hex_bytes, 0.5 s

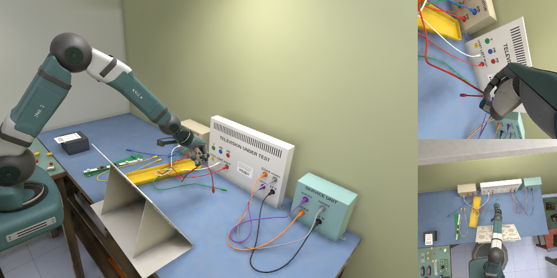R 6 546 902, 37 91 -21, 51 0 86, 0, tips 17 39 106, 19 53 109, 7 44 66. Base. Camera 720, 2 43 90, 100 -5 0

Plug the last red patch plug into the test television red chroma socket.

7A97C490C82280E840FFF800800800800800800800800800800800800
